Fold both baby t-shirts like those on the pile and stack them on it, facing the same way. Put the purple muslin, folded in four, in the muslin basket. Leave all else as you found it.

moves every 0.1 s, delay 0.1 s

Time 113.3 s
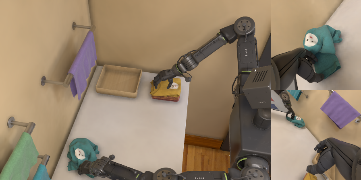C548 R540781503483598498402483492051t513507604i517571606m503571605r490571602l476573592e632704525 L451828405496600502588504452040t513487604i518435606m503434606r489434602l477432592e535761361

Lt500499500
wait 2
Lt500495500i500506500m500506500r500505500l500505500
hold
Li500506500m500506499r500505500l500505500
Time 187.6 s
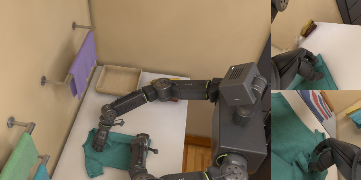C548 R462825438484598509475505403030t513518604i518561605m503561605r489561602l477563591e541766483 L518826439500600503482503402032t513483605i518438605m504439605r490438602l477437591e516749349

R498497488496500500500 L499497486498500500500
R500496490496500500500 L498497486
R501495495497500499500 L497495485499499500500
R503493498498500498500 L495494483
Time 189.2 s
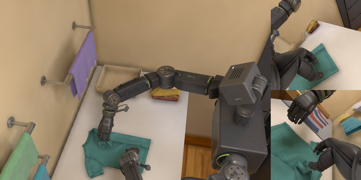C548 R474801443495600501478500402030t513518604i518561605m503561605r489561602l477563591e545755500 L504806407500600501488501401032t513483605i518438605m504439605r490438602l477437591e527741318

hold
hold
hold
hold
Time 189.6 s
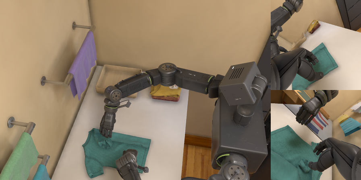C548 R475800444496600501478500402030t513518604i518561605m503561605r489561602l477563591e546755500 L503805405500600500488500401032t513483605i518438605m504439605r490438602l477437591e527741317

R503499501500500499500 L497497493
R504499502 L491496486500499500500
R506499503499499499500 L485495481
R509499502499499499500 L482495480500498500500e505500493
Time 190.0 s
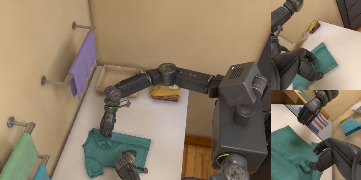C548 R476800444497600501479500402030t513518604i518561605m503561605r489561602l477563591e546755501 L501804403500600500489500401032t513483605i518438605m504439605r490438602l477437591e528741315

R512499500500498498500 L479495481e503498496
R515500499500498498500 L476495483499498500500e500500500
R517500497 L474496487e498502503
R520500495499499498500 L471498492499498500500e493504510
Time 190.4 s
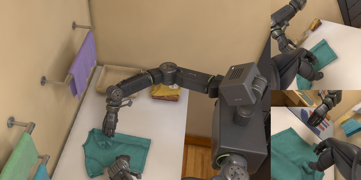C548 R480800444499600500481500402030t513518604i518561605m503561605r489561602l477563591e548756503 L493803396500600500491500400032t513483605i518438605m504439605r490438602l477437591e529741314

R526502492 L466501499e489505517
R533504488 L460503504500498500500e484507525
R539508484 L454506508500498501500
R542511480 L453508511500498501500
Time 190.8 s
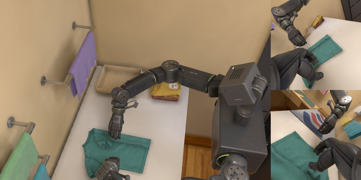C548 R489801441500600500481500402030t513518604i518561605m503561605r489561602l477563591e552757509 L481803395501600500493500400032t513483605i518438605m504439605r490438602l477437591e525743321

R541513478 L457510512500498502500
R537515475 L464512512500498502500
R531519468e497508494 L470514512500499503500
R525522460e490507486 L475517511500499503500
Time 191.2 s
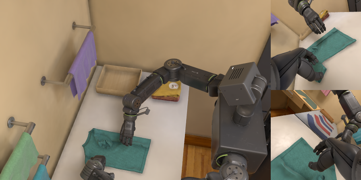C548 R502806433500600500481500402030t513518604i518561605m503561605r489561602l477563591e554759511 L465807399500600500495500400032t513483605i518438605m504439605r490438602l477437591e519748334

R519524454e485512477 L479519511500499504500
R515524453e484514473 L483520510
R511523459 L488520508500500504500
R508520468 L492519507
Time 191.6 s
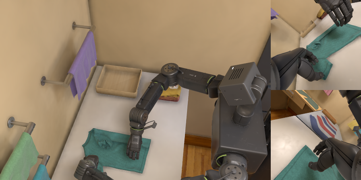C548 R509814418501600500481500402030t513518604i518561605m503561605r489561602l477563591e549763503 L458814402498600500496500400032t513483605i518438605m504439605r490438602l477437591e517753343

R506517477 L495517505
R504515484 L497515503
R503513489 L498513502
R502511492 L499512502499500501500
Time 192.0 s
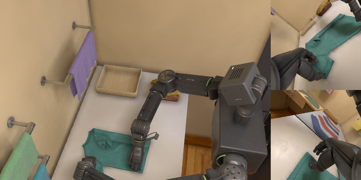C548 R511821410501600500481500402030t513518604i518561605m503561605r489561602l477563591e547767497 L455820404496600500495500400032t513483605i518438605m504439605r490438602l477437591e517757348

R502509494 L500510502
R502507497 L501508501
R501504499
L502502500
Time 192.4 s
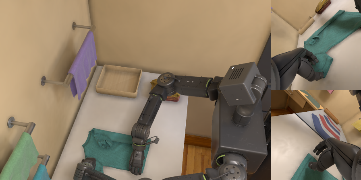C548 R511824408501600499481500402030t513518604i518561605m503561605r489561602l477563591e547769496 L454824404495600500495499400032t513483605i518438605m504439605r490438602l477437591e517759350

R501500500
hold
hold
R501501500 L502501501
R501503500499500501500 L502502502
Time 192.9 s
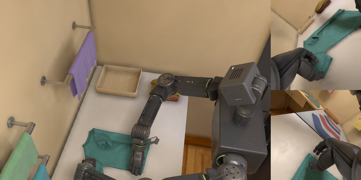C548 R511824408501600499481500402030t513518604i518561605m503561605r489561602l477563591e547769496 L454824404495600500495499400032t513483605i518438605m504439605r490438602l477437591e517760351

R501505500 L501504503
R501506500 L501505503
R502507500 L502506503501500500500
R502507500 L502507503
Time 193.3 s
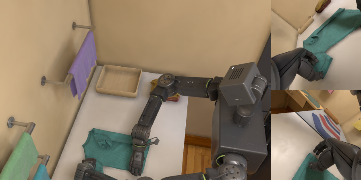C548 R511826408500600499481499402030t513518604i518561605m503561605r489561602l477563591e548770496 L454826405495600500495499400032t513483605i518438605m504439605r490438602l477437591e517761353

R502506500 L502506503
R501505500500499501500 L502505503
L502502502500500501500
hold
